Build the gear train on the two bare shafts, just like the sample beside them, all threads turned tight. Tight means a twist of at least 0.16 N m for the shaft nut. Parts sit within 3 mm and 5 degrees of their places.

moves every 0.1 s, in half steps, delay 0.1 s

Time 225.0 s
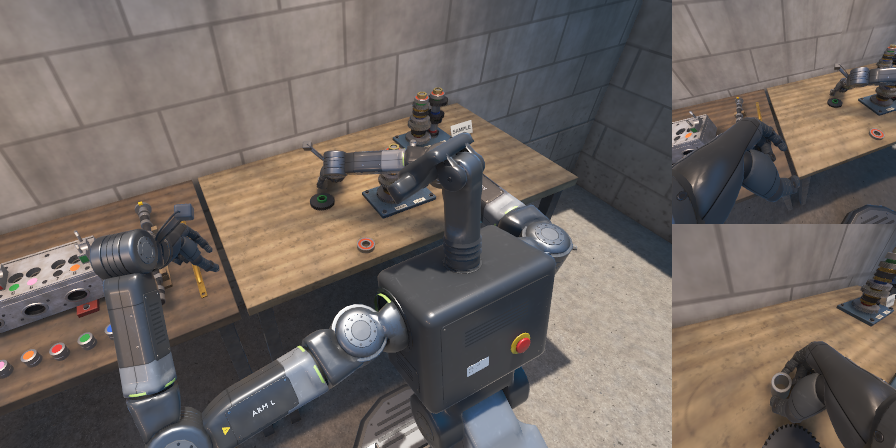C542 R483701531455587523545500589016t515526625i515570625m506543574r490540566l479539560e569650474 L434644391545587523545500411026t515482625i515425625m507457574r490460566l478461559e439659307

Rt500504500i500496500
Rt500501500i500501500
Rt501506498i501494499m500500499r500500499l500500499
Rt501513496i501488497m500500497r500500497l501500497
Rt502517495i502483496
R504494499t501515496m500500497r500500497l501501497
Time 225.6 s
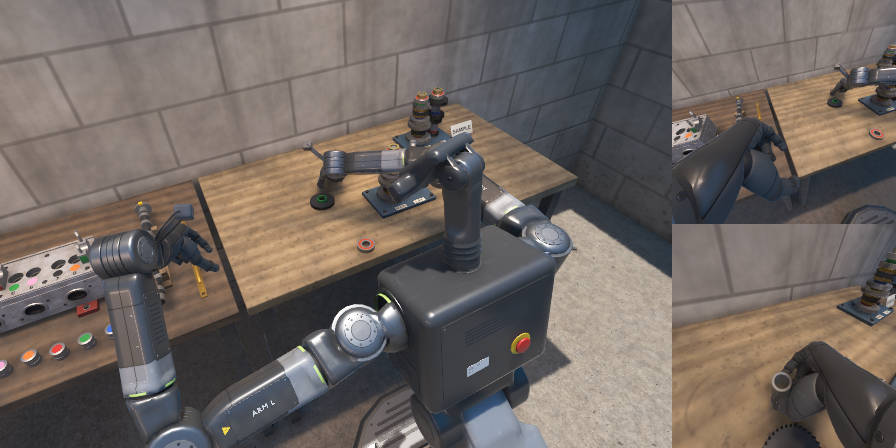C542 R483701531455587523545500589013t515528624i515569625m506544572r490540564l479539557e569650474 L434644391545587523545500411026t515482625i515425625m507457574r490460566l478461559e439659307

R504488499t501516496m500500497r500500497l501500497
R508466500500498500500m500500497r500500497l500500498
R516438499500494500500m500500497r500500497l500500498
R535416497500486500500m500500497r500500497l500500498
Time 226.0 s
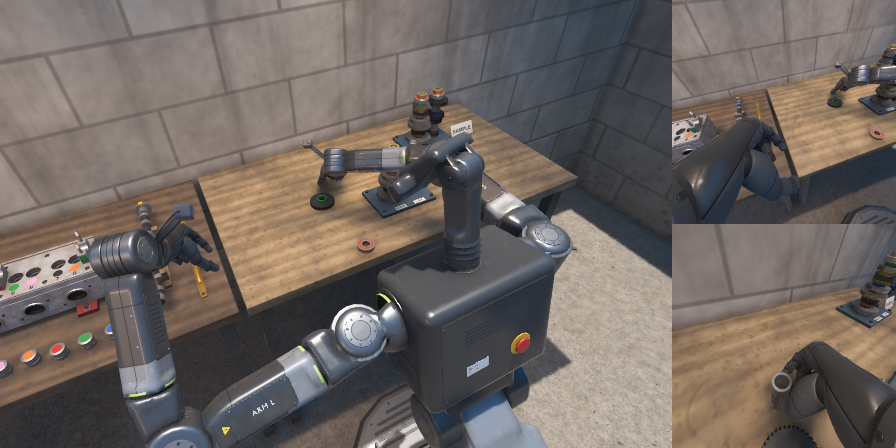C542 R484696531455587522544500590013t515528624i515569625m506544568r490540560l479539554e571647475 L434644391545587523545500411026t515482625i515425625m507457574r490460566l478461559e439659307

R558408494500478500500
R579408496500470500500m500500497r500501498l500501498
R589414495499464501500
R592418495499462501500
